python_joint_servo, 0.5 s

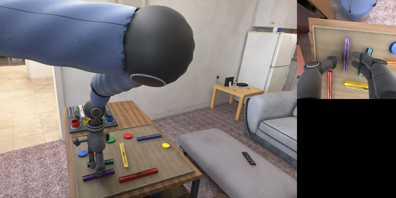R joints 84 76 -116 130 -66 -21 85, 437 -442 57, -1 0 -100, 58 82 0, 30, tips 0 -27 177, 15 25 178, -15 25 179. Torso joints 796. Base. Camera -41 -923 616, 82 45 -35, 49 -87 5
arm.servo_j([1.475, 1.332, -2.030, 2.276, -1.150, -0.364, 1.484])
arm.gripper.move(0.030)
arm.move_thumb(0.000, -0.027, 0.177)
arm.move_index(0.015, 0.025, 0.178)
arm.move_middle(-0.015, 0.025, 0.179)
torso.move(0.796)
base.move(0.000, 0.000, 0.000)

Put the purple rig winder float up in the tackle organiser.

arm.servo_j([1.468, 1.330, -2.030, 2.272, -1.143, -0.370, 1.479])
arm.move_middle(-0.015, 0.026, 0.179)
